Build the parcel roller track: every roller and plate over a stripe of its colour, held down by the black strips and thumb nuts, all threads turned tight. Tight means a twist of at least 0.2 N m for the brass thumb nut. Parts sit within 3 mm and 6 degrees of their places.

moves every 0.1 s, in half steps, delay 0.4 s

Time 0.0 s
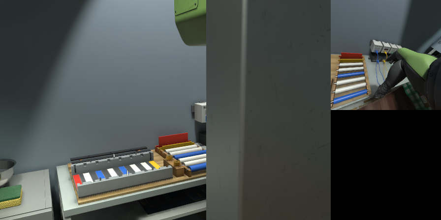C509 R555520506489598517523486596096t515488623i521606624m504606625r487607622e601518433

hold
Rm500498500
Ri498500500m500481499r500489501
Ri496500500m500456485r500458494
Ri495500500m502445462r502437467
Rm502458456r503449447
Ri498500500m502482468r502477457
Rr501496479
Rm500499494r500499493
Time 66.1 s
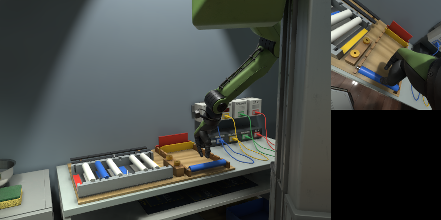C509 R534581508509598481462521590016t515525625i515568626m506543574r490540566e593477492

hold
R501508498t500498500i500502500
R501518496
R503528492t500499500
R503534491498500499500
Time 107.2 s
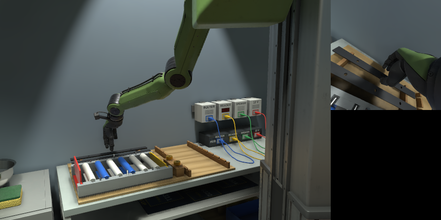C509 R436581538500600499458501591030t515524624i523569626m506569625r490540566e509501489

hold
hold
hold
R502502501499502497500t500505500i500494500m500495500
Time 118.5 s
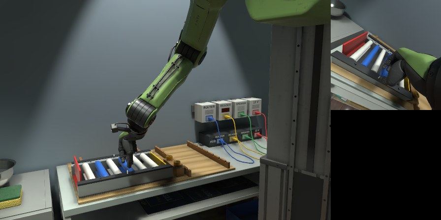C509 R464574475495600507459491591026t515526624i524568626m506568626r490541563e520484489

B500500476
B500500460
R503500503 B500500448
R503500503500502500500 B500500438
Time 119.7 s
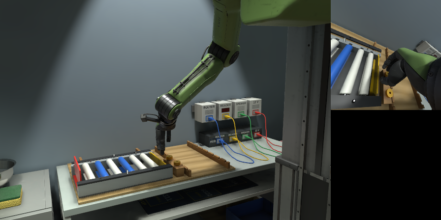C509 R495574508498600509493491599026t515526624i524568626m506568626r490541566e550484501

R496500499
hold
hold
hold
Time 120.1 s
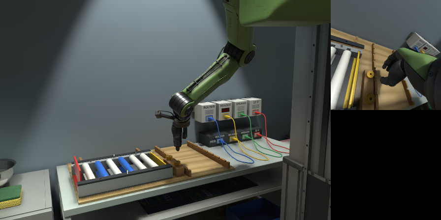C509 R509574517499600509506491599026t515526624i524568626m506568626r490541566e565484504

hold
R489500502500496500500t500497501i500502500m500502500
R471502505500492500500
R445502511499486497500
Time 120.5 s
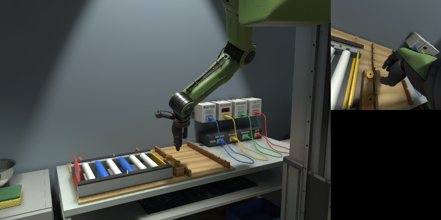C509 R509574516499600509506491599026t515526624i524568626m506568626r490541566e565484503

R425504514499478497500
R411504518499476497500
R402504519500476500500
R399502517500476500500
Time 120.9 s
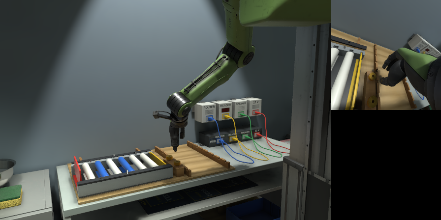C509 R504575517499600509501491600031t515524625i524569626m506569626r490541566e563485503

R399502517500478500500
R398502519500480500500
R400502518500480500500
R400502518498482499500
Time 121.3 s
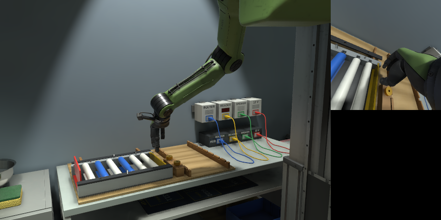C509 R484576521499600508483492598031t515523625i524570626m506570626r490541566e553490501

R403502517497484501500
R412500514497486501500
R426498510497490501500
R449498507497494501500
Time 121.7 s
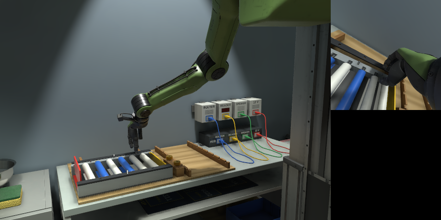C509 R462577524499600507468493595031t515523625i524570626m506570626r490541566e539496496

R471498505499496502500
R489498502
hold
R500498500500500500500
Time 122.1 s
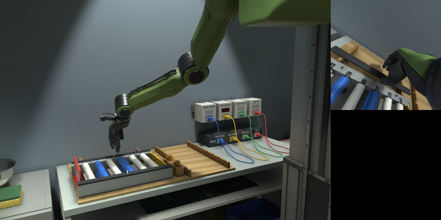C509 R444578527498600505460495591031t515523625i524570626m506570626r490541566e522498488

R500498500
hold
hold
R501508503
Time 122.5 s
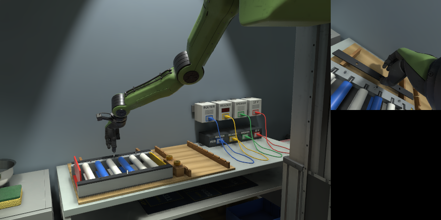C509 R441578527498600504459495591031t515523625i524570626m506570626r490541566e518497486

R501520504498500499500
R499530502495500496500
R499534502495500496500
R500528500496500499500
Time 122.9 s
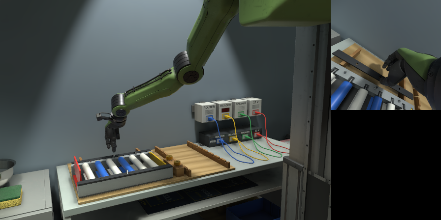C509 R441578527498600504458495591031t515523625i524570626m506570626r490541566e518497487

R503516499498500499500
R502506501
R502502501500500500500
hold
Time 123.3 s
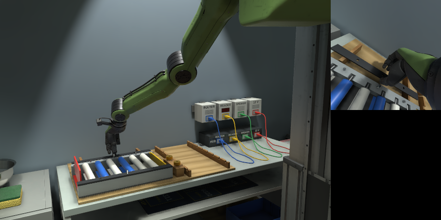C509 R441584528500600501458499591031t515523625i524570626m506570626r490541566e512497483

hold
R498500499t500506500i500495500m500495500
R498502499498502499500t500507500i500494500m500494500
Ri500494500m500494500
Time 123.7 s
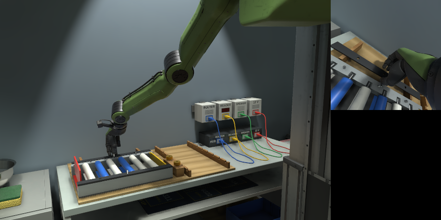C509 R441586528500600500458500591031t515524625i524570626m506570626r490541566e509497481

Rt500506500i500494500m500494500
Rt500501500m500499500
Rt501508497i499496498m500497498
Rt501516495i498494498m499494497r500500497
Rt502521493i498492497m499491496
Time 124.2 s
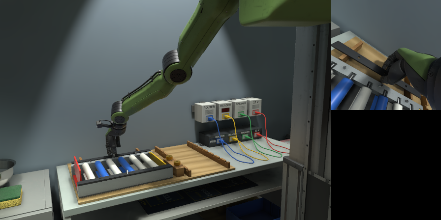C509 R441586528500600499459501591020t515529625i524565626m506565626r490541566e508496481

R500496500i499491497r500500497
R500490500502500501500i499490497r500500497
R500478500504500501500
R501470498506498502500r500500497
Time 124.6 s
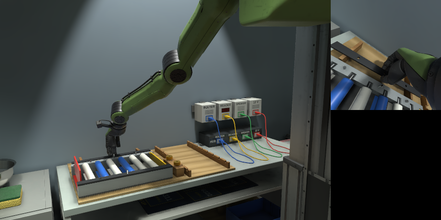C509 R441586528500600499459501591018t515530624i524563626m506563625r490541565e508496481

R502464488506498502500
R507464475504498501500r500501497
R511474462502498501500
R513486456
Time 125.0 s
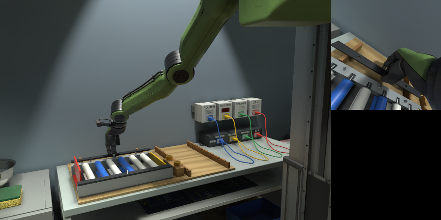C509 R441584528500600501459499591017t515531624i524563626m506563625r490541561e511497482

R509498461496500499500r500501498
R506506472496502499500
R503506486
hold
